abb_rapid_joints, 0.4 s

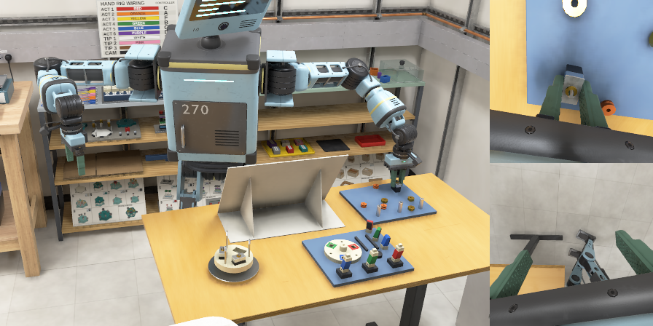R joints 99 93 -90 129 -93 87 91, 304 -431 225, 0 -1 -100, -81 -58 1, 110. L joints 106 127 -127 86 -89 55 -24, 14 722 46, 0 0 -100, 30 -95 -1, 21. Torso joints 493. Base. Camera 1931 187 1074, -89 -3 -45, -4 100 2
T_ROB_R: MoveAbsJ [99.1,92.6,-90.3,128.9,-93.4,86.7,90.7], vmax, fine, tool0;
T_ROB_R: g_MoveTo 110.0;
T_ROB_L: MoveAbsJ [106.3,127.1,-126.8,85.6,-89.5,55.4,-23.7], vmax, fine, tool0;
T_ROB_L: g_MoveTo 21.5;
Set_torso [493.3];
Set_base [0.0,0.0,0.0];

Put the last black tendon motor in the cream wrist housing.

T_ROB_R: MoveAbsJ [99.0,92.6,-90.3,128.8,-93.4,86.6,90.7], vmax, fine, tool0;
T_ROB_L: MoveAbsJ [102.0,127.9,-120.7,89.5,-89.1,58.1,-23.0], vmax, fine, tool0;
T_ROB_L: g_MoveTo 12.5;
